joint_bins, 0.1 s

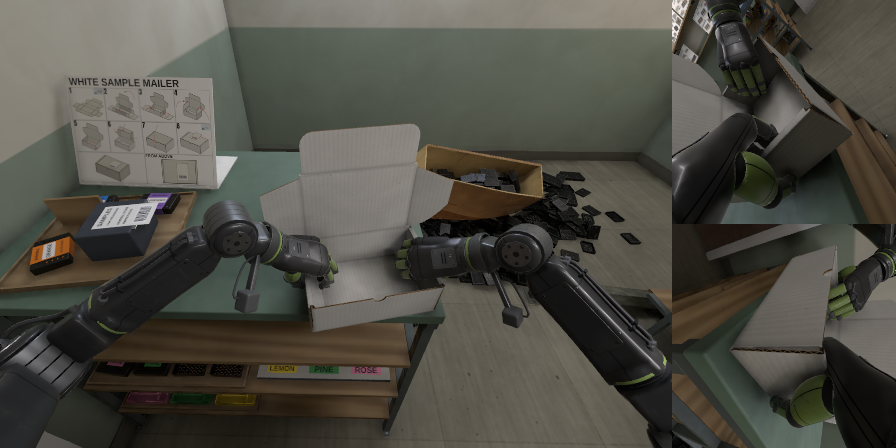R joints 31 42 -30 107 73 -64 -76, 507 -155 871, 61 8 -79, -14 99 -1, 13, tips 15 34 124, 21 62 125, 4 60 125, -13 61 122, -28 63 109. L joints 48 34 -50 111 64 -73 -25, 457 60 880, 23 3 -97, -18 98 -1, 22, tips 15 -31 123, 21 -68 125, 4 -67 124, -13 -65 122, -27 -66 109. Torso joints 383. Base. Head 1 42. Camera 102 3 1359, 74 2 -67, 2 -100 0

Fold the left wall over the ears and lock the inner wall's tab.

128 128 128 128 128 128 128 0 128 128 128 128 127 128 128 128 128 128 128 128 128 128 128 128 128 128 128 128 128 128 18 128 127 128 128 128 128 128 128 128 128 128 128 128 128 128 128 128 128 128 128 128
